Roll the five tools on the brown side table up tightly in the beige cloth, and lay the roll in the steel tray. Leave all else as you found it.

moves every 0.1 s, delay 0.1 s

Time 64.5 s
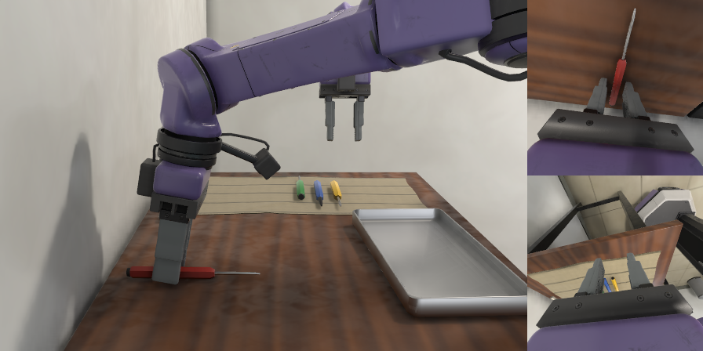C512 R539551564499597474600500497042e612492619 L474566427482598501497500400031e555492385

hold
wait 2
L500495500
L500489500
L501479502
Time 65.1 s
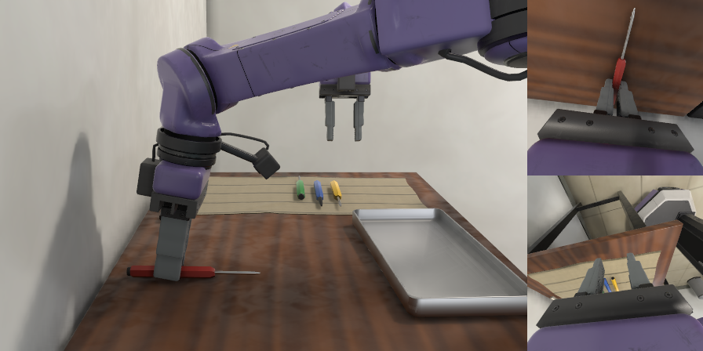C512 R539551564499597474600500497042e612492619 L474565427483598501497500400013e555492386

L504472506500502500500
L512472517500508500500e504492497
L521475531499515500500e504494497
L534484550499524500500e502495499
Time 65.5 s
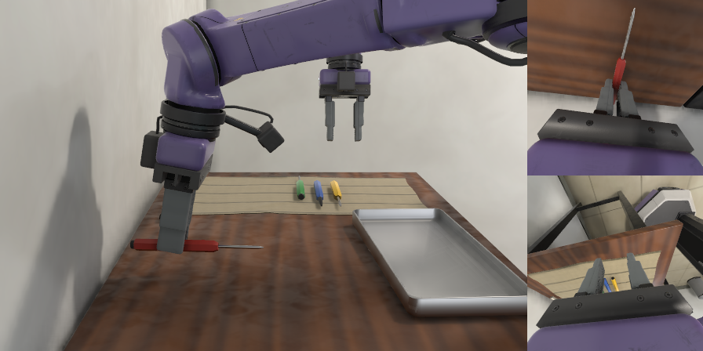C512 R539551564499597474600500497042e612492619 L476558430482598502493500400013e556489385

L543491565500530500500e498494504
L551497575500535499500e494495509
L554499579500537499500e490496514
L555500580500538499500e486497520
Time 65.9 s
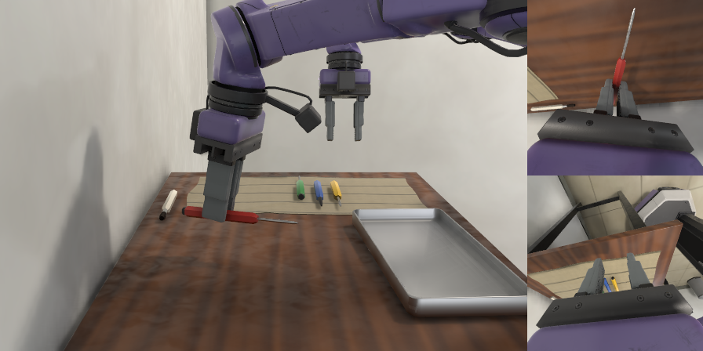C512 R539551564499597474600500497042e612492619 L489554449483598506462499408013e556488385

L556500581500539500500e483496526
L556501581501539500500e481496532
L556500581501539500500e479497539
L556500580501538499500e478499546
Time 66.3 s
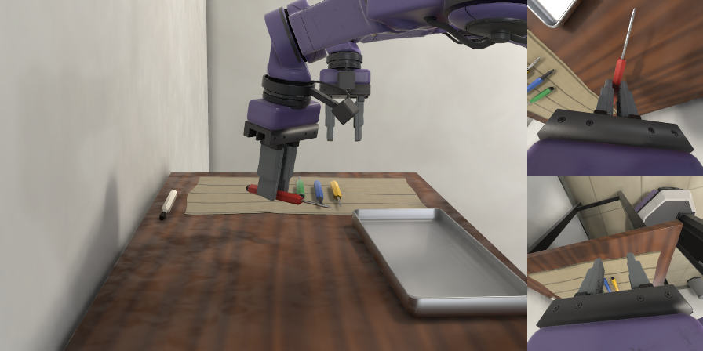C512 R539551564499597474600500497042e612492619 L506554475487598512427499431013e551486393

L556500580500538499500e478500552
L556500580500538499500e480500557
L556500579501538500500e483502560
L552501573501535500500e487504559
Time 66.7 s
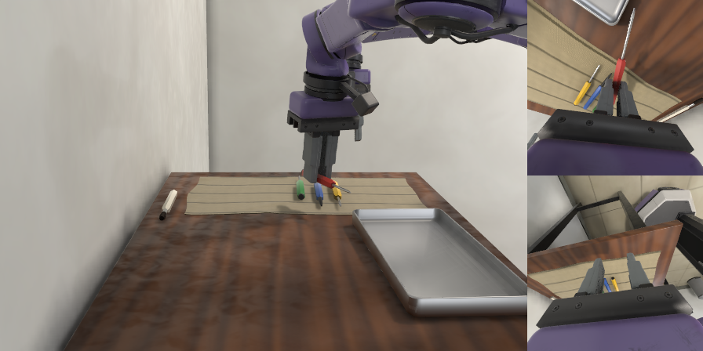C512 R539551564499597474600500497042e612492619 L523554500494599515406500467013e544486408

L545503564501530500500e491507555
L533509547501522500500e494510543
L521515531501515500500e496512529
L511523516e497514516
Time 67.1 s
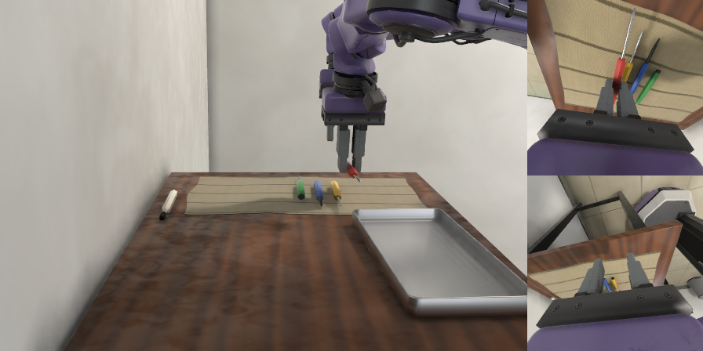C512 R539551564499597474600500497042e612492619 L537556519499599517400500498013e540487426

L505526506e497517508
L501524502e498514504
L500518500500500500510
L500511500500500500508
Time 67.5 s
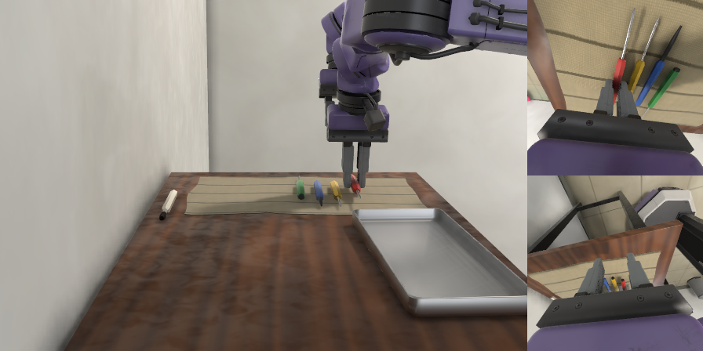C512 R539551564499597474600500497042e612492619 L539563522500598517400500503015e539492430

hold
hold
L500499500
L500495500
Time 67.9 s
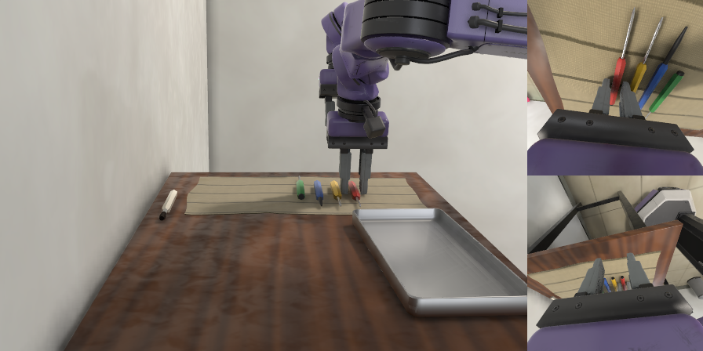C512 R539551564499597474600500497042e612492619 L539565522500598517400500503021e539493430

L500489500
L498480499
L494472498
L482471495500499501500e502488493
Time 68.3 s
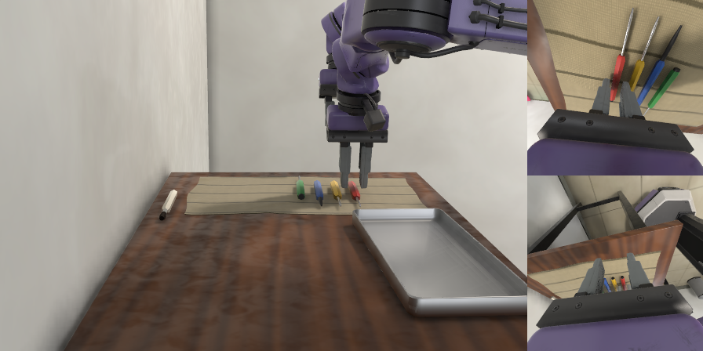C512 R539551564499597474600500497042e612492619 L538562522500598517400500503021e539491430

L466475492500499503500e501494492
L447485487500499505500e500501489
L430492483500499506503e499507490
L418497479500498507500e499509491
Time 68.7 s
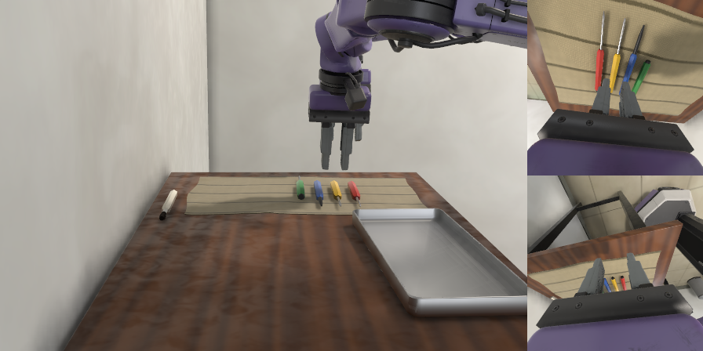C512 R539551564499597474600500497042e612492619 L527554520497598517400497502021e540489428

R500500500 L413499478500498508505e499510495
L411500477500498509500e498511502
L410500477500498509503e498513507
L411500477500498509500e498514513
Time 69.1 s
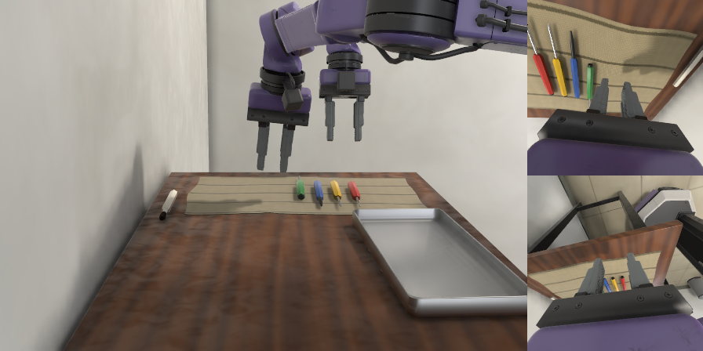C512 R539551564499597474600500497042e612492619 L501554513489598517401489500029e539492426

L413499478500498509500e498515520
L424500480500499508500
L438500484500499507500
L459500489
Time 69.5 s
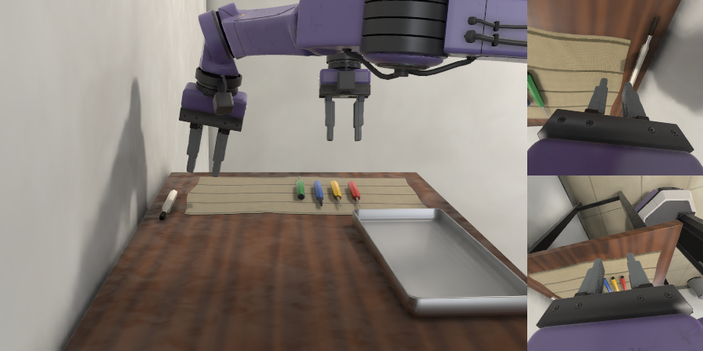C512 R539551564499597474600500497042e612492619 L474554506481597517402481498029e539496431

L476500494
hold
hold
hold
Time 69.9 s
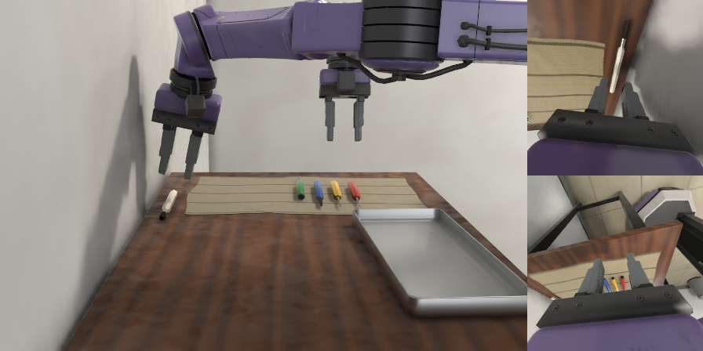C512 R539551564499597474600500497042e612492619 L466554504478596517402478498029e539498436

hold
L498506500
L497512500
L496519500
L496521500
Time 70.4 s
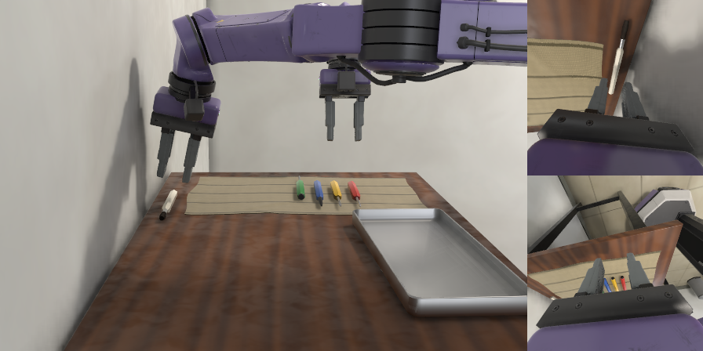C512 R539551564499597474600500497042e612492619 L465556504478596517403478498029e539498437

L496522500
L496520501
L496517502
L497513503
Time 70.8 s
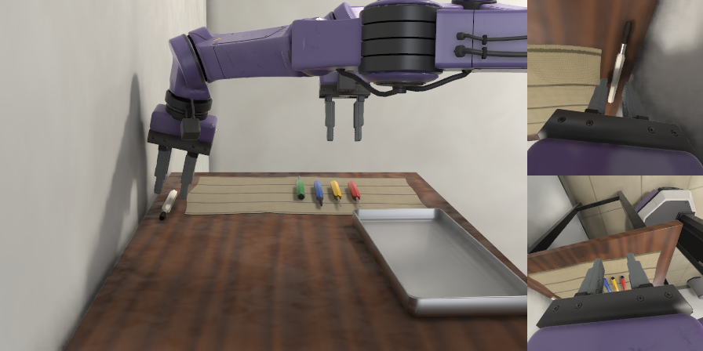C512 R539551564499597474600500497042e612492619 L464562504478596517402478498029e539501439

L498508502
L499504501
hold
L500501500500501500471
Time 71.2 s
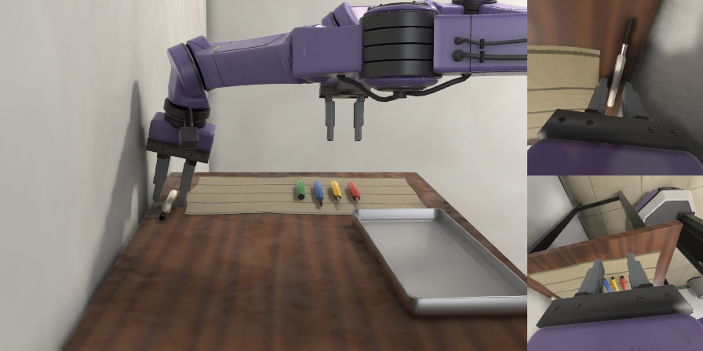C512 R539551564499597474600500497042e612492619 L464565504478596517403478498029e539503441

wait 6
L500501500
hold
L500501499
hold
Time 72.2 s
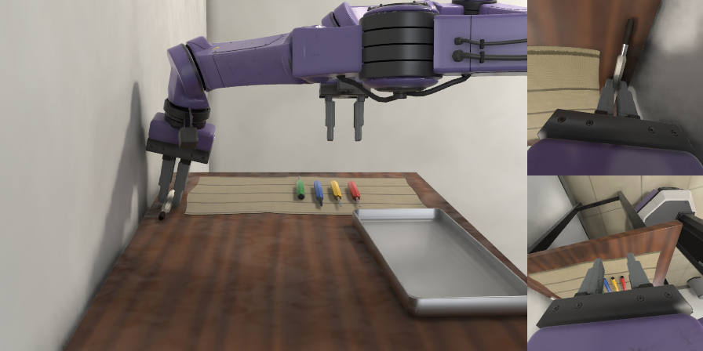C512 R539551564499597474600500497042e612492619 L464565504478596517403478499011e539503441

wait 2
L500497499
L500491500
L502480500e499492495
L506472502e499490492
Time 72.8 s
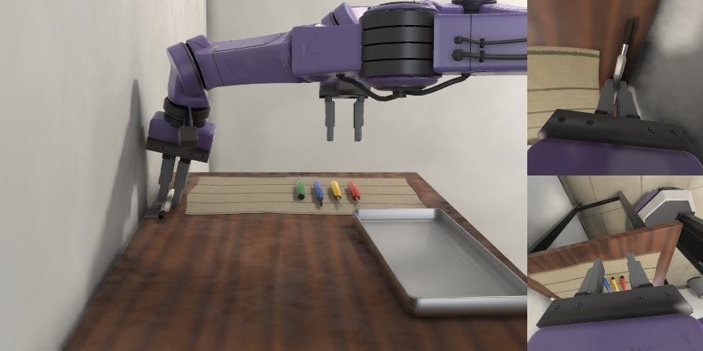C512 R539551564499597474600500497042e612492619 L464564504478596517402478499011e539503441

L521471504500500499500
L537476508500500497500
L559485512500501495500
L577493515500501493500e500483468
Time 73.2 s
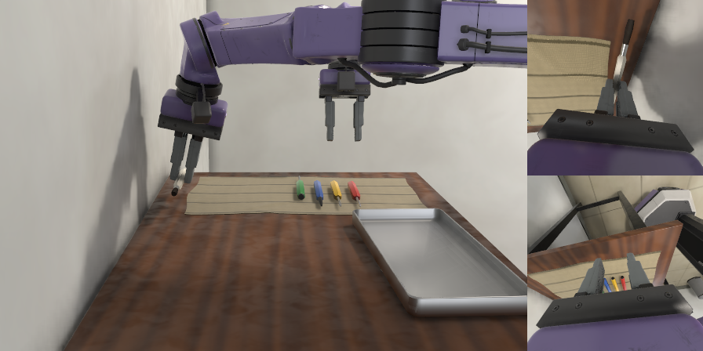C512 R539551564499597474600500497042e612492619 L470556506479596517402479499011e539499436

L590498517500501492500e501485471
L595500518499501492500e502486478
L597501519499502491500e502487487
L598501519499502491500e502487494
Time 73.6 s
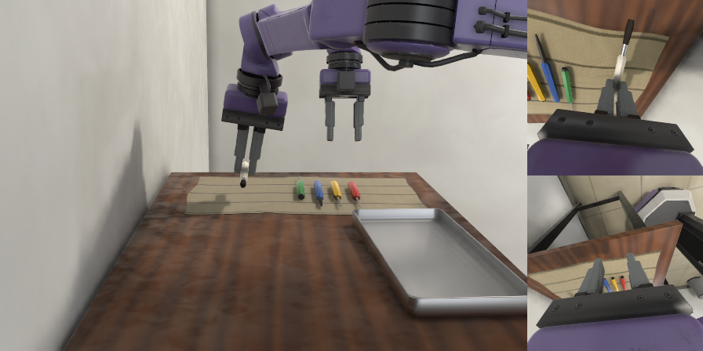C512 R539551564499597474600500497042e612492619 L497554512485597517401485500011e539494426

L598501519500502491500e502487500
L597501519500502491500e502487506
L589502518500501492500e501490511
L578503515500501493500e501492514
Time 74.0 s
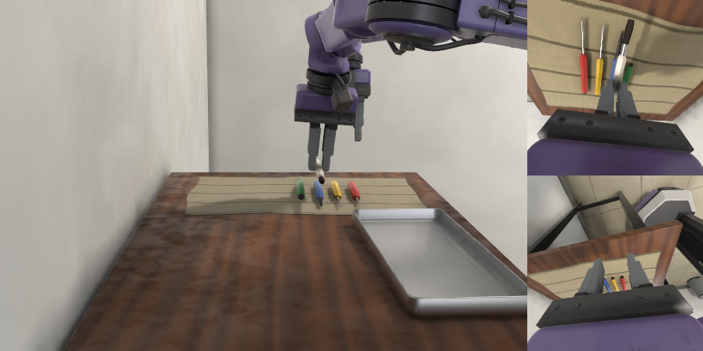C512 R539551564499597474600500497042e612492619 L527554518494598518400494502011e540489425

L558508511500501494500
L538514507
L520521504
L509525502
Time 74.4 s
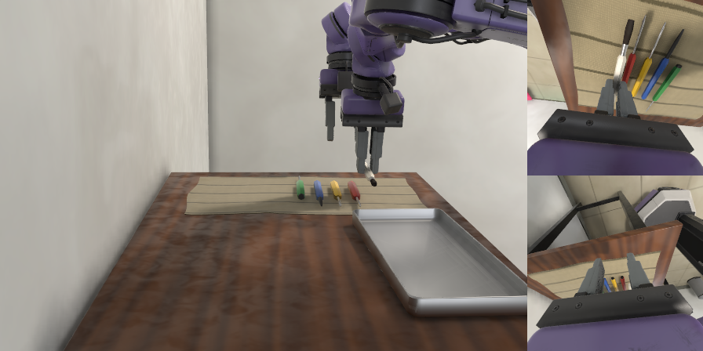C512 R539551564499597474600500497042e612492619 L545557521500598518400499502011e540487429

R502500497 L504523501
R504500494 L501518500500500500510e498512501
R509500488
R514500482
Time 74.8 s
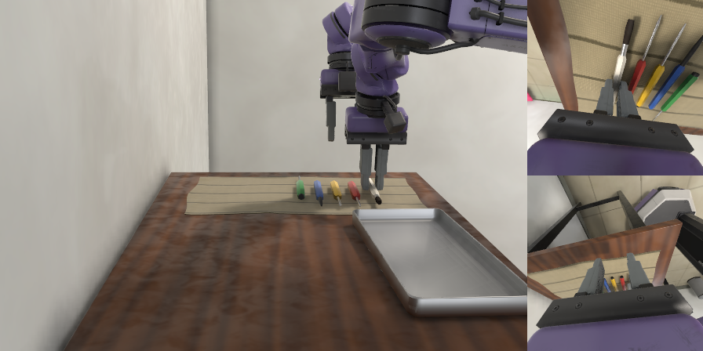C512 R539551563499597474600500497042e612492619 L546564522501598518400500503022e539490430

R520500473 L500497500
R526500466 L500490500
R530500460 L501481499
R533500456 L504475498
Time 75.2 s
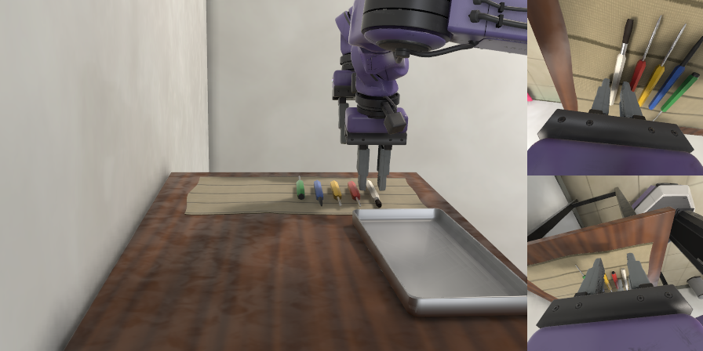C512 R545551555499597474600500497042e613491619 L546563522500598518400500502021e539491430

R534499454 L511475494501500500503
R535500455e492497497 L519481489503500500511e503488485
R532503458 L530489482504500500500e502494477
R528507463 L538496477505500500509e502498473
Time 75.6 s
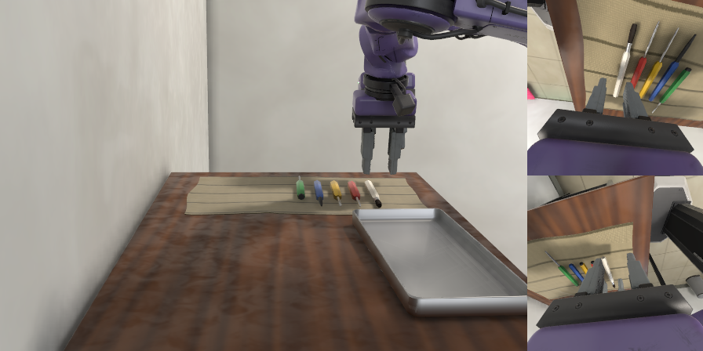C512 R556551541499597475600500497042e612489618 L550556520500598519400500502032e540486428

R522514470 L539502477505500499500
R517519477 L534507481505500499500
R511519486 L524509487
R506515492 L514508493
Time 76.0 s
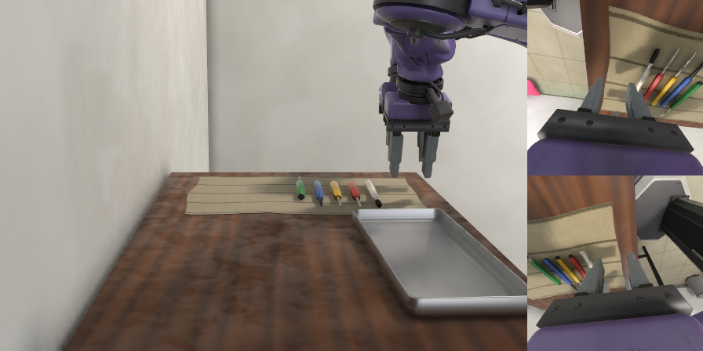C512 R563555532499597475600500497042e608490617 L561556513500597525400500502041e541486420

R503509497 L506506496
hold
hold
R500500500 L500500500
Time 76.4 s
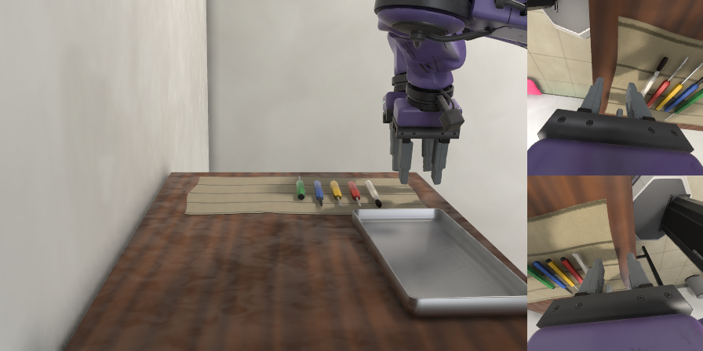C512 R564558530499597474600500497042e606491616 L564558512501597526400500502041e541487419

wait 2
R499506500 L499506500
R498512500 L499511500
R498517500 L499517500e498511502
R498518500 L499518500e497513500
R499516500 L499517500
